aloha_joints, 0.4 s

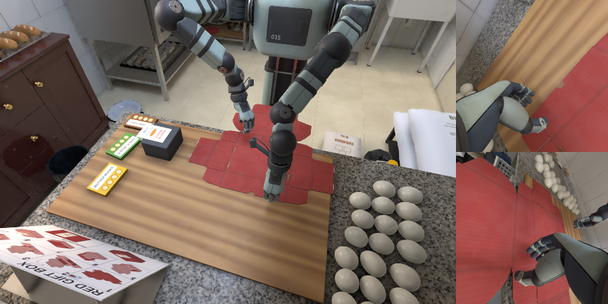R joints 105 29 39 135 25 37 -58, 325 -96 811, -8 -15 -99, 64 75 -17, 38, tips 13 12 105, 18 62 106, 3 62 105, -11 64 102. L joints 97 -9 28 42 39 -40 -18, 598 67 834, -49 1 -87, -87 -2 49, 47, tips 13 -15 104, 18 -79 106, 3 -70 105, -10 -71 102. Torso joints 734. Base. Camera 1075 94 1514, -63 -22 -75, -31 95 -2
[1.693, -0.165, 0.489, 0.735, 0.682, -0.691, -0.310, 0.58, 0.013, -0.015, 0.104, 0.018, -0.079, 0.106, 0.003, -0.070, 0.105, -0.010, -0.071, 0.102, 1.836, 0.505, 0.685, 2.362, 0.443, 0.647, -1.015, 0.47, 0.013, 0.012, 0.105, 0.018, 0.062, 0.106, 0.003, 0.062, 0.105, -0.011, 0.064, 0.102, 0.734, 0.000, 0.000, 0.000]

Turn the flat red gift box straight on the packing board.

[1.521, -0.250, 0.291, 0.445, 0.543, -0.867, -0.217, 0.56, 0.013, -0.011, 0.104, 0.018, -0.069, 0.105, 0.003, -0.068, 0.105, -0.010, -0.068, 0.102, 1.699, 0.515, 0.677, 2.365, 0.323, 0.664, -1.304, 0.39, 0.013, 0.018, 0.105, 0.018, 0.061, 0.105, 0.003, 0.061, 0.105, -0.011, 0.061, 0.102, 0.735, 0.000, 0.000, 0.000]
